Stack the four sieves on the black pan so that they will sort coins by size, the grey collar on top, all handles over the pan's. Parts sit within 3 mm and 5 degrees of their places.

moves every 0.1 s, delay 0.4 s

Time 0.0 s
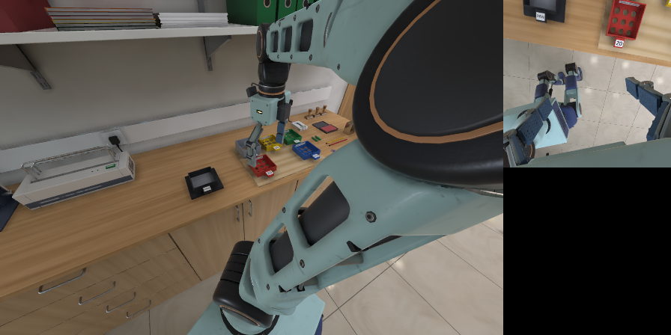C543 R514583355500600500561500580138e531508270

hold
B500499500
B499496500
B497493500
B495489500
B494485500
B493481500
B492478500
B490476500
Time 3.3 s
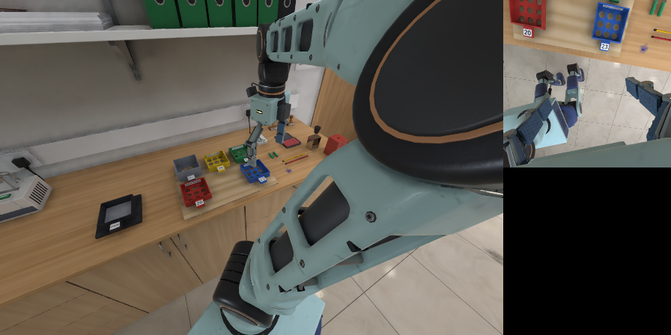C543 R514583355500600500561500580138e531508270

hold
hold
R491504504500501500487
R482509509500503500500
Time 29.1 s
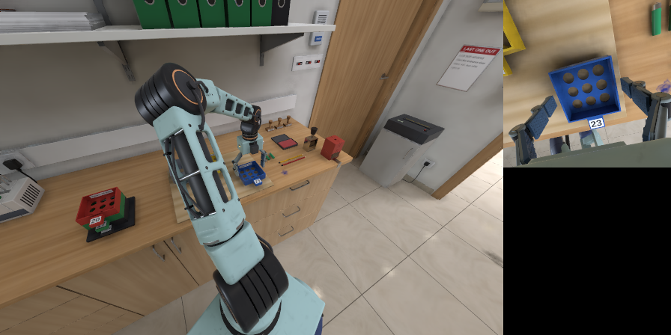C543 R500640397500600500589500546125e466530325

hold
R500500500500500500460
R500500500500500500460
R500500500500500500460
R500500500500500500460
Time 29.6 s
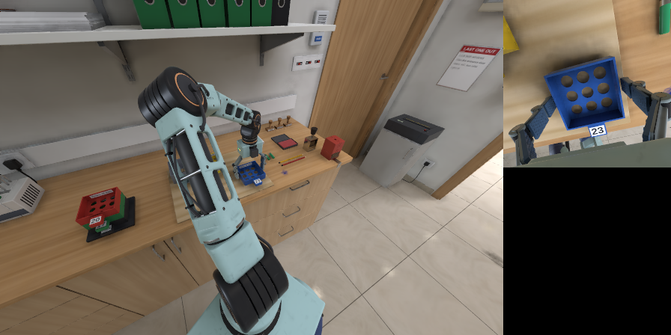C543 R499644397500600500589500546125e466532327

R500500500500500500490
R500500500500500500490
R500494499500500500490
R499484499
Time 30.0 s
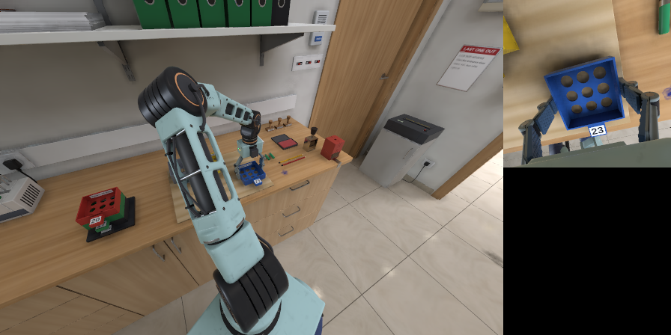C543 R499643397500600500589500546110e466532327

R490477496
R475477490e489489478
R463480484
R456484481
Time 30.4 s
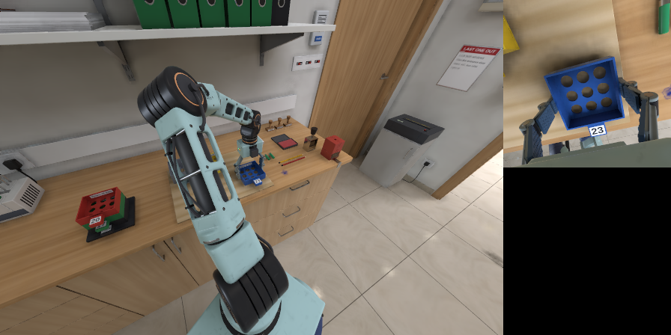C543 R499643397500600500589500546109e466531326

R454486480
R454489480
R453490480e486495473
R453491480
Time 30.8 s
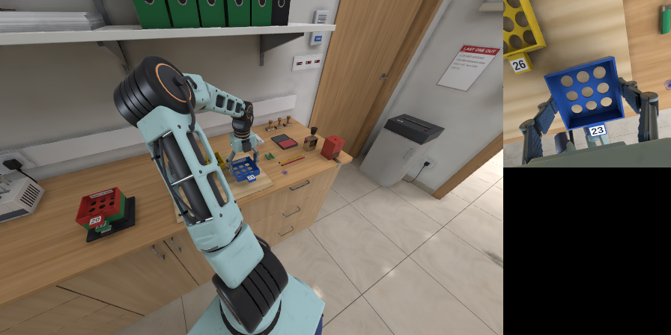C543 R490633392500600501589500546109e463526317

R452492480
R453491480
R453491479
R453492479e490501480
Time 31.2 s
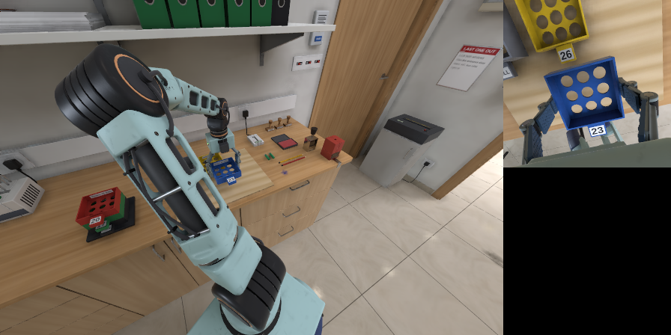C543 R469628383500600501589499546109e457522303

R452491480e488503481
R452491480
R453492479
R453492480
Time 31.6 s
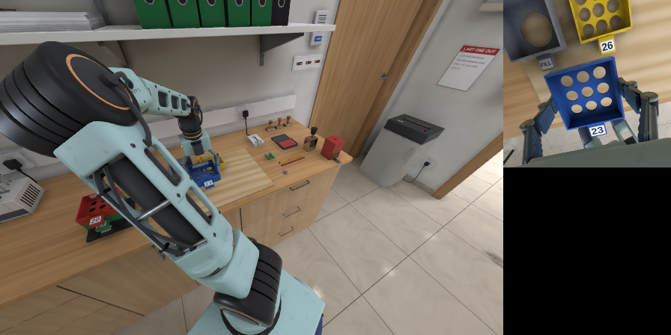C543 R449624374500600501589499546109e454520293

R453491480
R454492480e487508488
R454492480e486510489
R453491479e487511491
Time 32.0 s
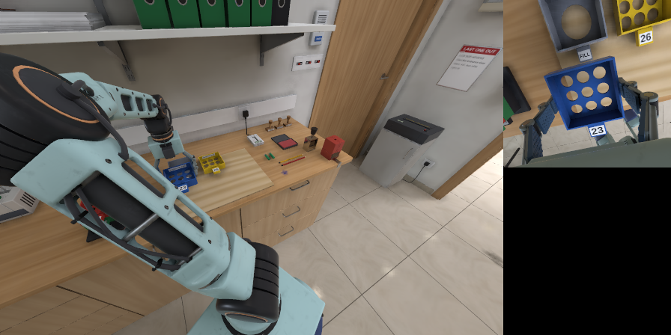C543 R428620365501600500589499546109e449522284

R452491479e487511493
R453492480e486512495
R453494480e485514497
R453495479e484516499
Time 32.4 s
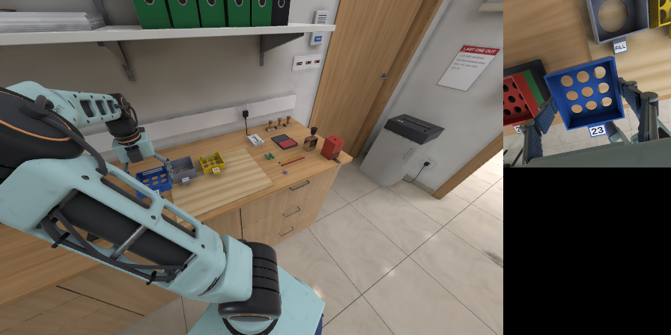C543 R407616356501600500589499546109e444525279

R456498480e484517500
R458502482
R467508486
R478513491
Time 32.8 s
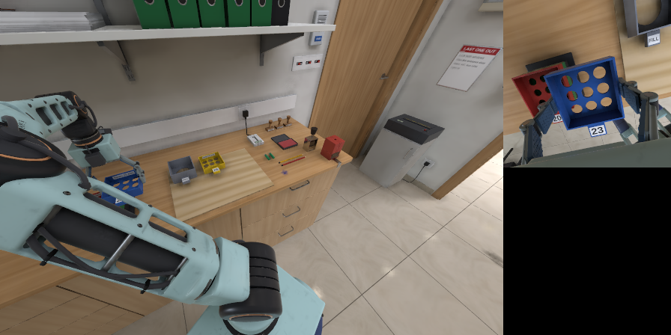C543 R386613347501600500589499546109e437531276

R489512496
hold
R500501499
hold
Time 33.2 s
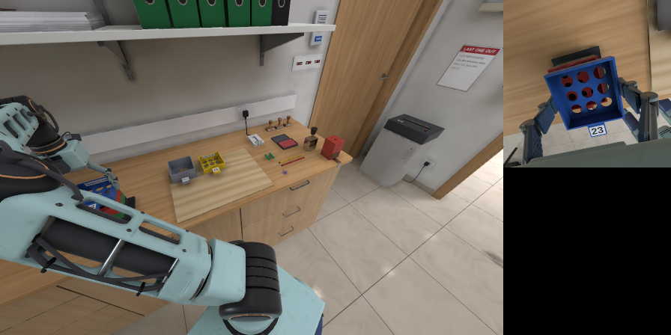C543 R370613339501600501589499546109e430539276

hold
R499501501
R499503501
R500505501
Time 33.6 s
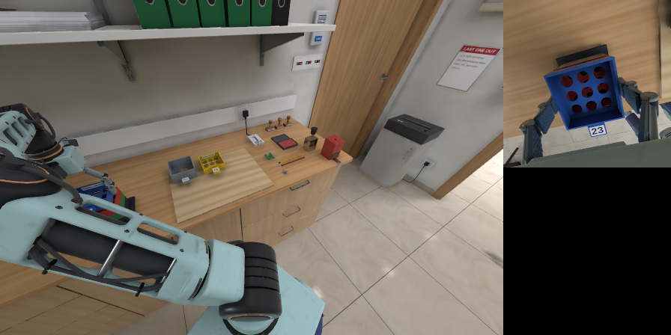C543 R366617338500600500589500546109e429541276

R501506500
R500507500
R500507500
R500504500
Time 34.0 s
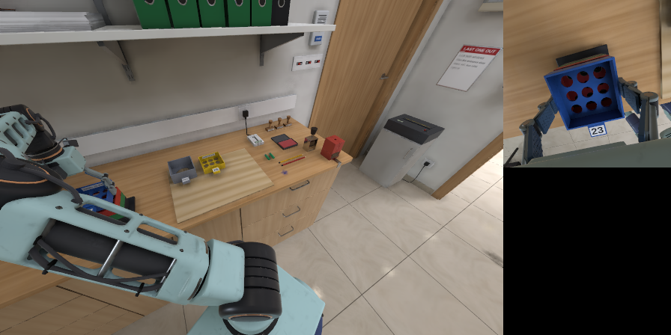C543 R365617338500600500589500546109e429541276

hold
hold
R500501500500500500516
hold
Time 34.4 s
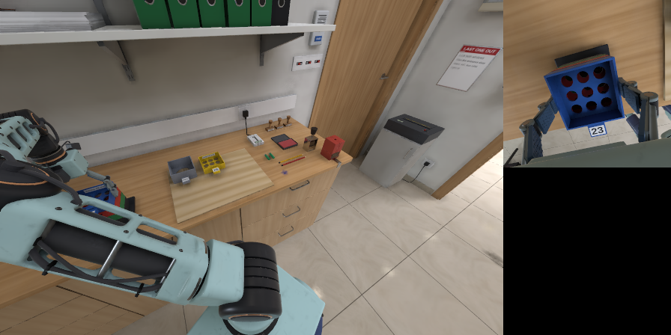C543 R366620338500600500589500546109e428542276

hold
hold
R500494500
R501484501
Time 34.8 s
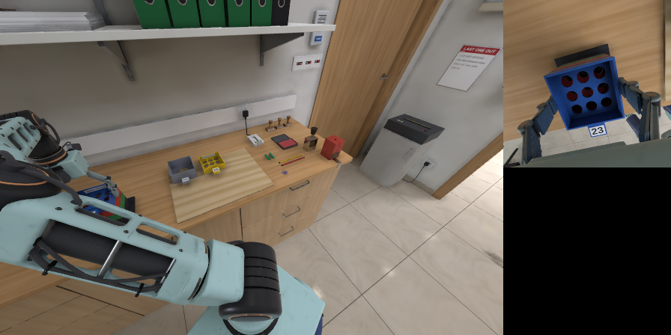C543 R366621338500600500589500546116e428542276

R508477508
R520476518
R530482528e510488509
R537491534e509490511
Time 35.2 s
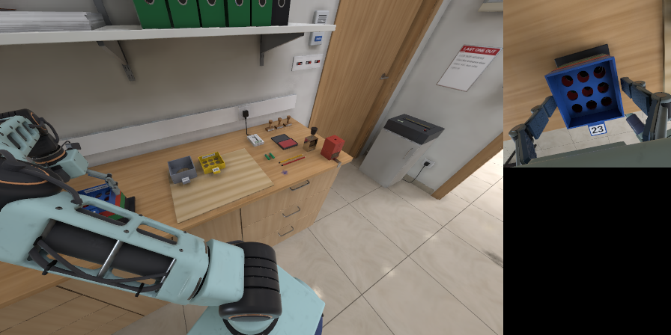C543 R366619338500600500589500546125e428542276

R538499535e509492513
R539503536
R540505536
R539506535
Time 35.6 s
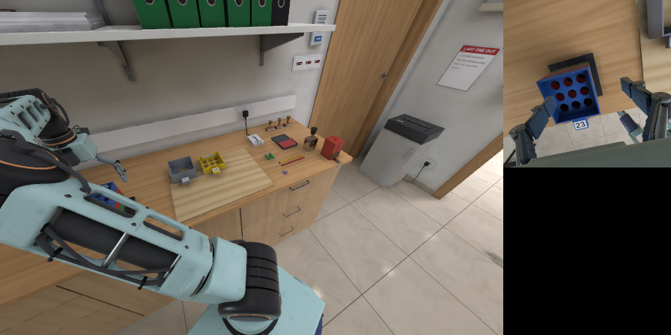C543 R375610347500600500589500546125e432537279

R538506536
R539506537e505501520
R539507536e505503521
R540507535e506503523
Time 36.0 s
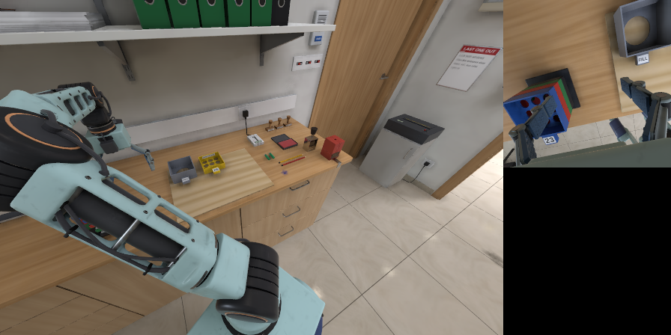C543 R392612363500600500589500546125e436533286

R539506535
R539506536
R538507536
R539508536
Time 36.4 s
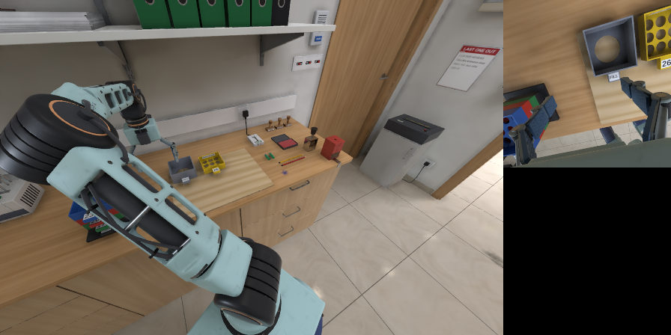C543 R409615379500600500589500546125e439533296

R539508536e510511529
R538510535e510514530
R536513533e511514529
R533516530
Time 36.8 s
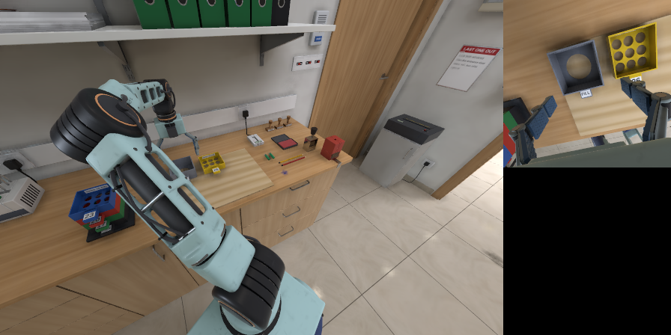C543 R427618395500600500589500546125e443535308

R526517523
R516519514
R507514507
R503507503
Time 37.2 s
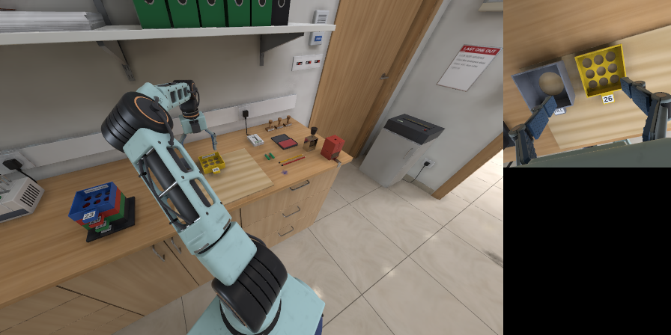C543 R443623410500600499589500546125e448541321

hold
hold
hold
R499508499
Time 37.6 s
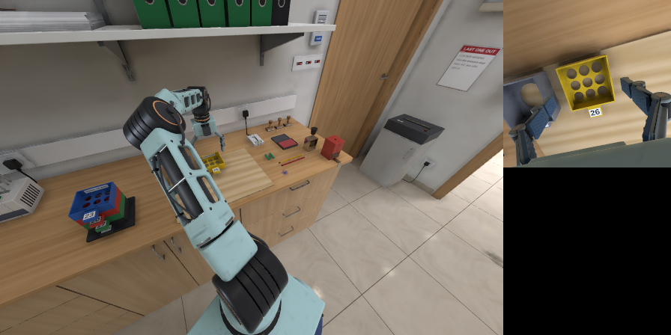C543 R449629416500600500589500546125e451545329

R499518499
R499524500
R500524500
R501521500
R500516500e495508502
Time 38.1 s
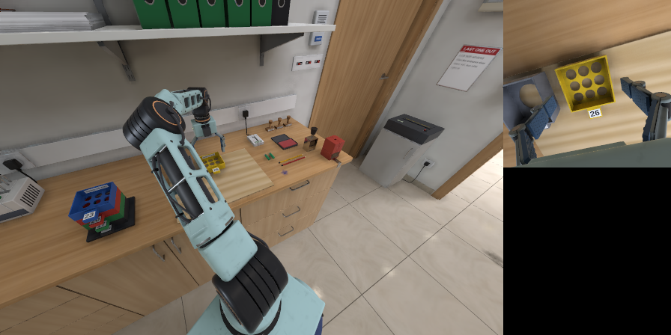C543 R449631416500600500589500546125e451546329

R500510500
hold
hold
hold
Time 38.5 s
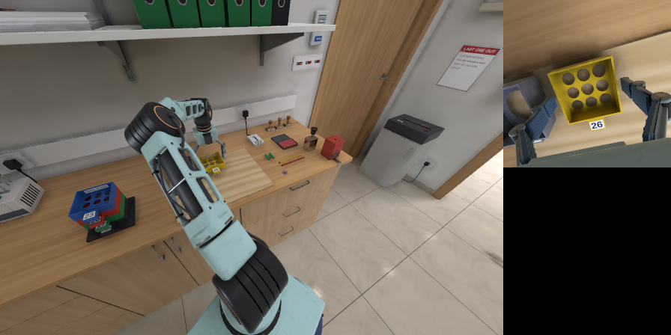C543 R449641416500600500589500546125e449549330

R500500500500500500460
R500500500500500500460
R500500500500500500460
R500500500500500500460
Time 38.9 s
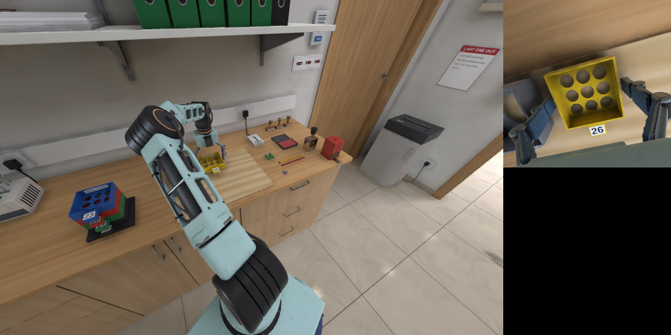C543 R449643416500600500589500546125e448551330

R500500499500500500490
R500500499500500500490
R500498500500500500490
R500489500
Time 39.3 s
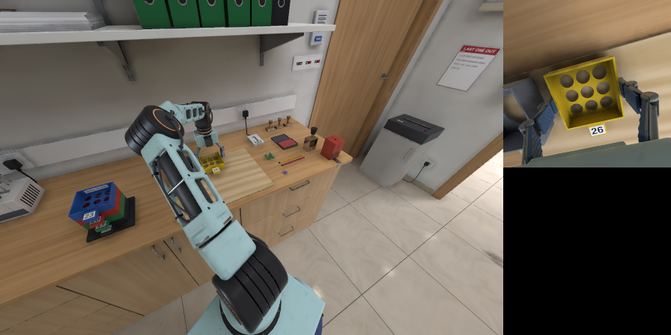C543 R449643416500600500589500546109e448551330

R499477500
R497464497
R495456492
R490454485
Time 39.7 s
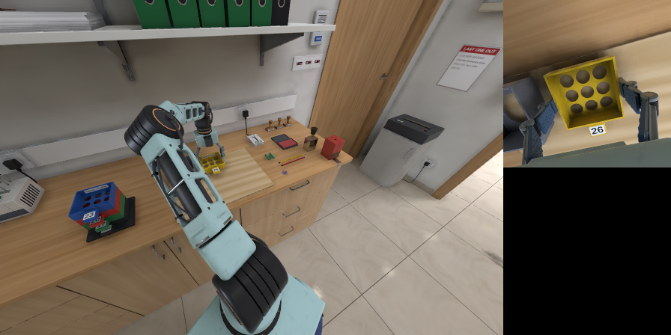C543 R449643415500600500589500546109e448550330

R484457478e496481478
R477464470
R472472465
R469480462
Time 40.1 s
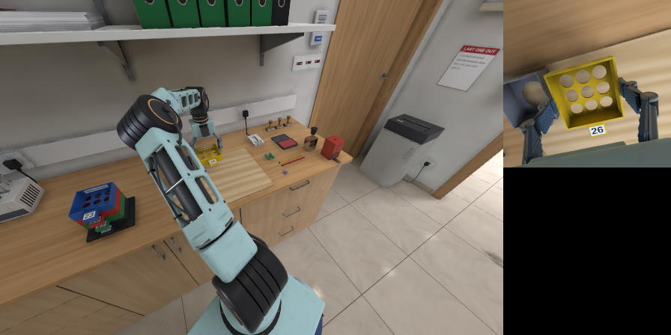C543 R447626413500600501589500546109e450544327

R467487461
R466493461e491491469
R465496461e490494470
R463497462
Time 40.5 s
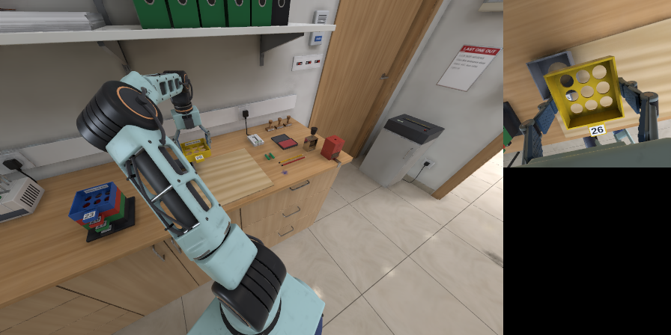C543 R437612399500600501589500546109e448534314

R462496463
R461496463
R461497464
R460497465e490503480
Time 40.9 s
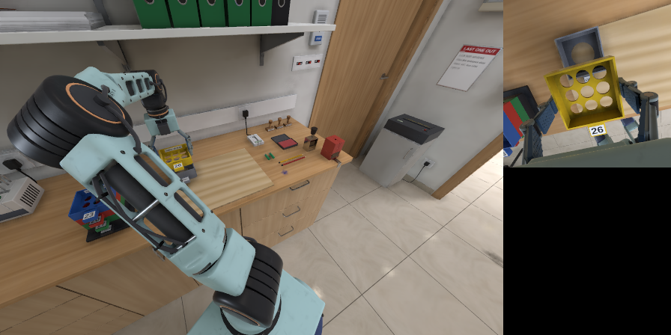C543 R422609382500600501589500546109e445529299

R459496466e489506482
R458497467e489507485
R458498468e489508488
R457498469e488510490
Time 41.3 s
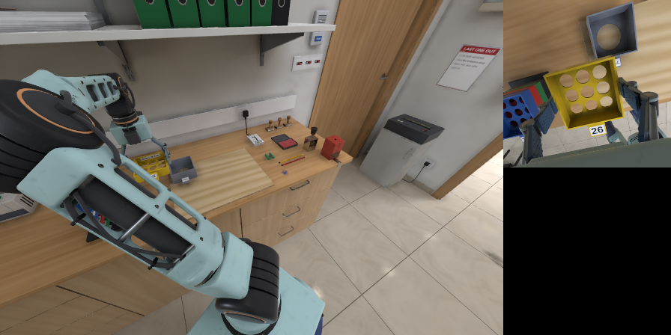C543 R405607366500600501589499546109e443527288

R458499471e487513493
R459502473e487514495
R462504476e487515498
R472507482e489513499
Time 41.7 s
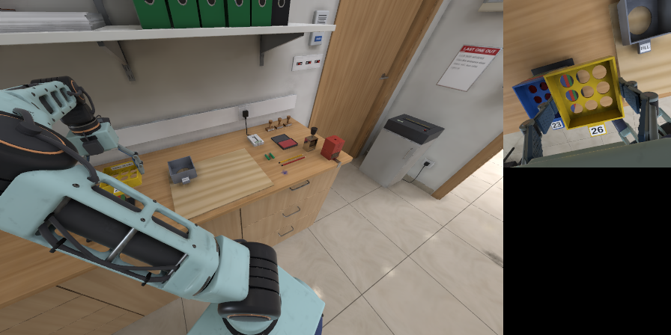C543 R386606351501600500589499546109e438530280

R483510489
R491507495
hold
hold
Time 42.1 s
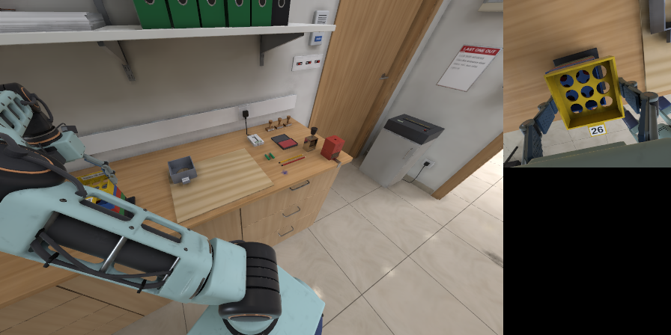C543 R369607340501600501589499546109e432537278

hold
R500501500
R500503500
R500506500
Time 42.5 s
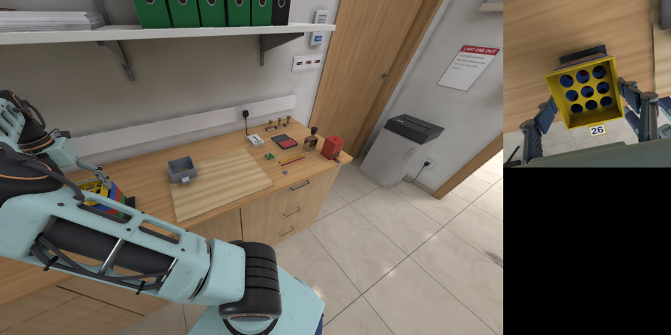C543 R366609337500600500589500546109e430540277

R500507501
R500506500
R500506500
hold
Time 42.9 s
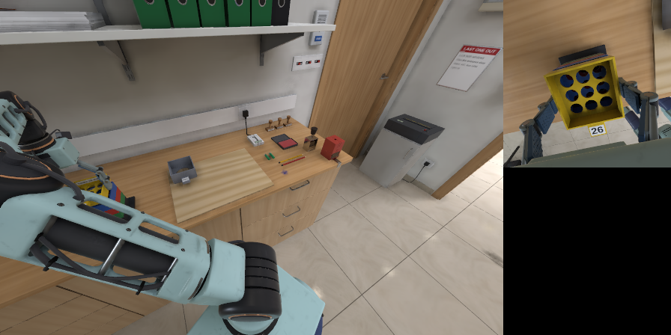C543 R366610338500600500589500546109e430540277

R500501500
hold
hold
R500501500500500500516
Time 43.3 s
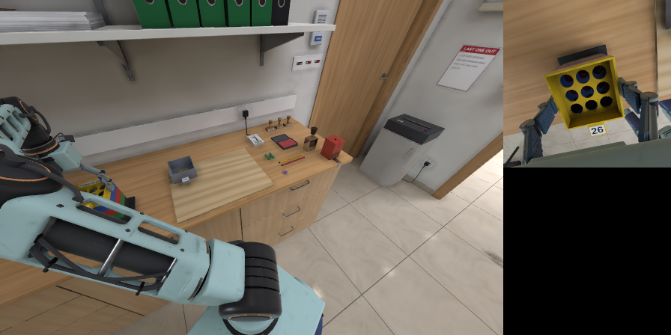C543 R366613338500600500589500546109e429540277

hold
hold
hold
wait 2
R500494500
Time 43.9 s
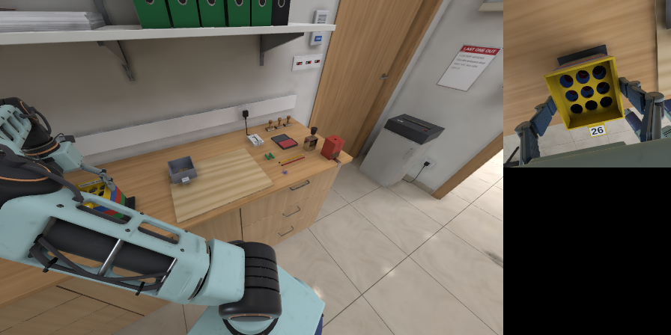C543 R366613338500600500589500546122e429540277

R501485501
R508479509
R519481522
R527487533
R531492537e507494516
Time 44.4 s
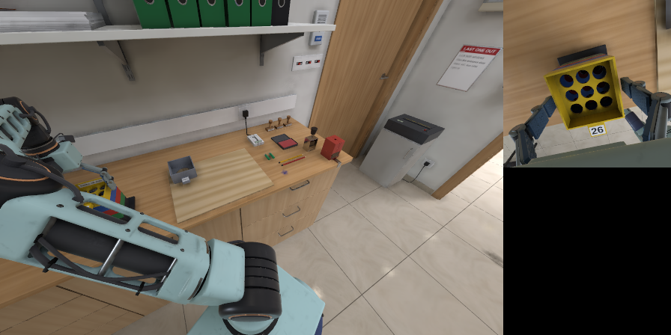C543 R366612338500600500589500546125e430540277

R533497539e506496517
R534499540e507497519
R534500539e507498521
R534501539e507500522
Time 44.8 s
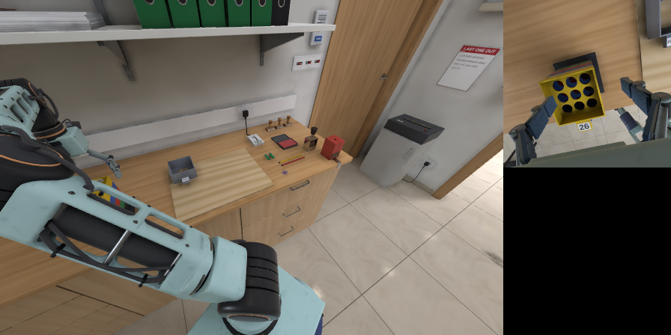C543 R373604346500600500589500546125e433536282

R533503539e506502523
R534504540
R533506539
R533511538
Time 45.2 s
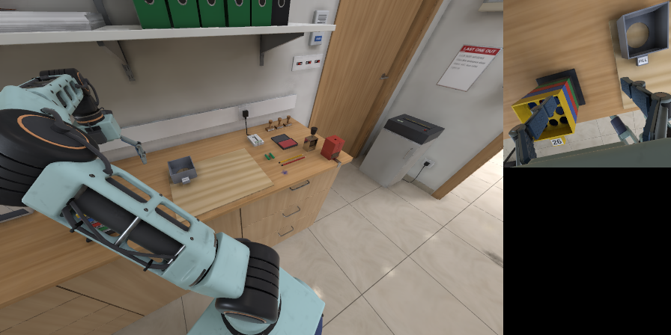C543 R388604364500600500589500546125e436535290

R530518535
R528526533
R522533527e499514519
R516536519e495515513
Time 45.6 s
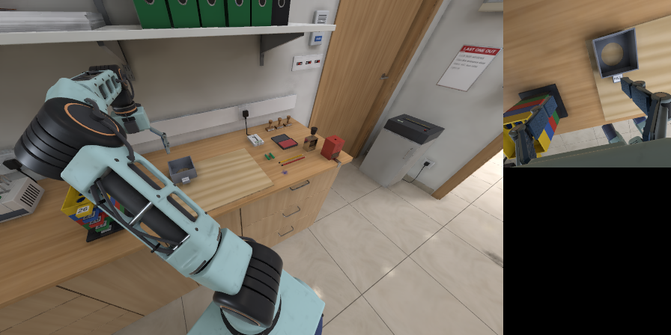C543 R402605382500600500589500546125e439536302

R509534511
R504528505
R501518501
R500508500
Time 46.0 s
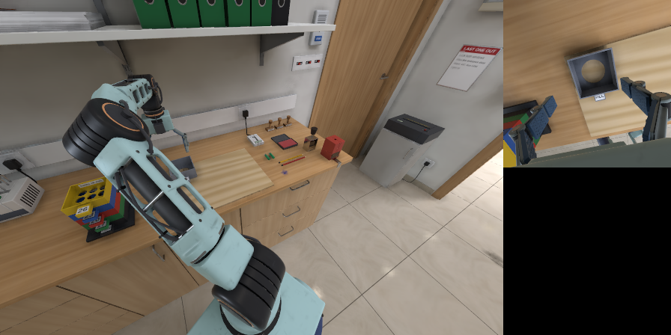C543 R413614394500600500589500546125e440541312

hold
hold
R500508500
R501517500
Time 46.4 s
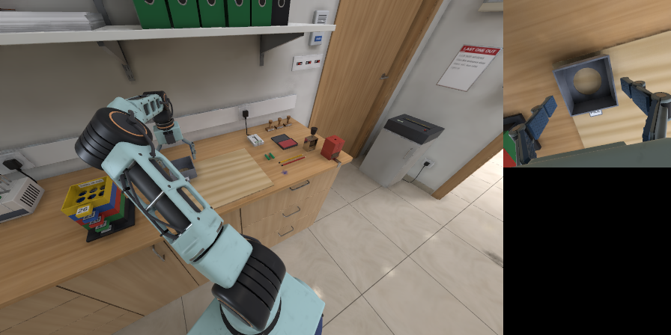C543 R417629399500600500589500546125e439545315

R501520500
R501517500
R500509500
R500503500
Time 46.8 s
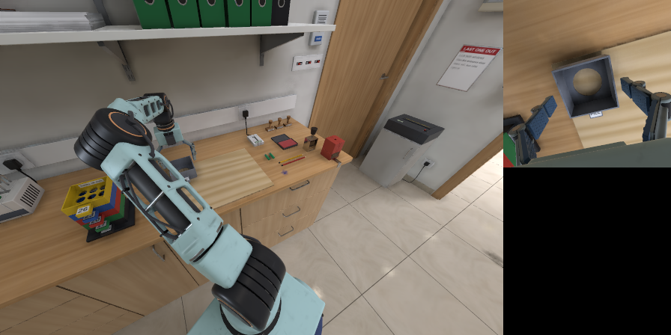C543 R417631399500600500589500546125e438546315

hold
hold
R500500500500500500460
R500500500500500500460
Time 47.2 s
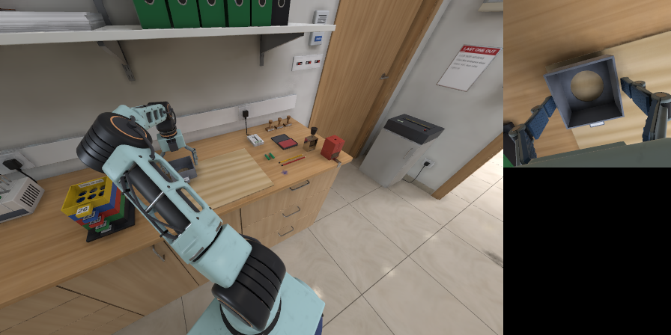C543 R417638399500600500589500546125e437548315

R500500500500500500460
R500500500500500500460
R500500500500500500490
R500500500500500500490
R500494500500500500490
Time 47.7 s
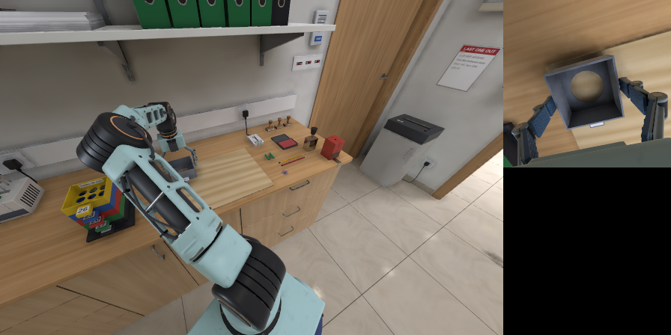C543 R417638399500600500589500546120e437548315

R500485499
R498474493
R496467482e501483482
R494465471e500479472
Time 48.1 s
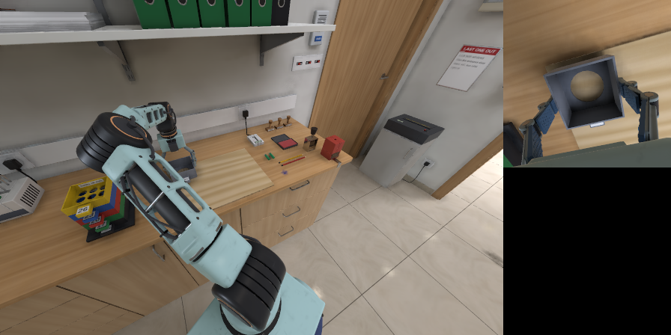C543 R417638399500600500589500546109e437548315

R492467464
R489468461
R485471460
R482473460
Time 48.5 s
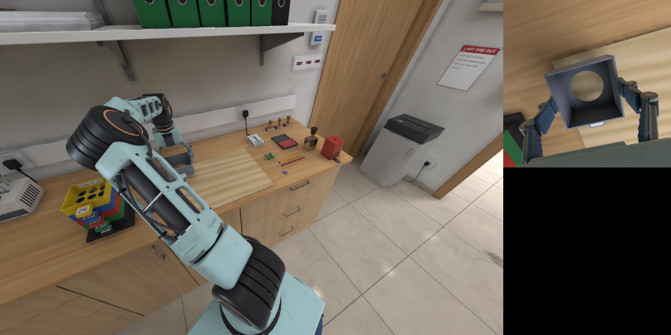C543 R416629396500600500589500546109e439542310

R480474461
R478474462e502490474
R474474463
R470474465
